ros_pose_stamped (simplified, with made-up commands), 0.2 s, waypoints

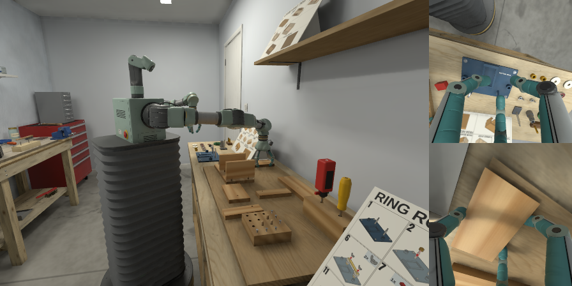R 657 -327 40, 0 -1 -100, -48 -88 1, 97, tips 0 -71 146, 40 30 147, -39 29 146. L 490 186 201, 1 2 -100, -25 97 2, 40, tips 0 28 146, 24 -14 146, -24 -14 146. Base. Camera -374 -1095 462, 62 75 -22, 77 -64 -1
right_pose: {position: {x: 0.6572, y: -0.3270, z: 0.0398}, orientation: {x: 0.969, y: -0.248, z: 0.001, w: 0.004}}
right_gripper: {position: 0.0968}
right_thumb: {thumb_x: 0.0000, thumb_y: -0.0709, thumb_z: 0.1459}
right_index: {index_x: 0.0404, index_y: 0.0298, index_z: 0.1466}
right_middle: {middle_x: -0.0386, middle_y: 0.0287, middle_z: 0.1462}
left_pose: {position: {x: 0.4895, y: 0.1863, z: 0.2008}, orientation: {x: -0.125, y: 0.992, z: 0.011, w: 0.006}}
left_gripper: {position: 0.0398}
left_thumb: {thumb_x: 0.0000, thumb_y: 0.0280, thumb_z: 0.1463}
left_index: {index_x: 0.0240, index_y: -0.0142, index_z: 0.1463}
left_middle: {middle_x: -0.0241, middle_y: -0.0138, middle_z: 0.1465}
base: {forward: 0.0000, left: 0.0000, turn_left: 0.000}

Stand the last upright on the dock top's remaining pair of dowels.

right_pose: {position: {x: 0.6564, y: -0.3273, z: 0.0510}, orientation: {x: 0.969, y: -0.249, z: 0.001, w: 0.003}}
right_gripper: {position: 0.0789}
right_thumb: {thumb_x: 0.0000, thumb_y: -0.0446, thumb_z: 0.1469}
right_index: {index_x: 0.0284, index_y: 0.0118, index_z: 0.1446}
right_middle: {middle_x: -0.0256, middle_y: 0.0107, middle_z: 0.1432}
left_pose: {position: {x: 0.4894, y: 0.1862, z: 0.2008}, orientation: {x: -0.125, y: 0.992, z: 0.012, w: 0.007}}
left_gripper: {position: 0.0401}
left_index: {index_x: 0.0234, index_y: -0.0141, index_z: 0.1467}
left_middle: {middle_x: -0.0247, middle_y: -0.0136, middle_z: 0.1465}
base: {forward: -0.0001, left: 0.0000, turn_left: 0.000}
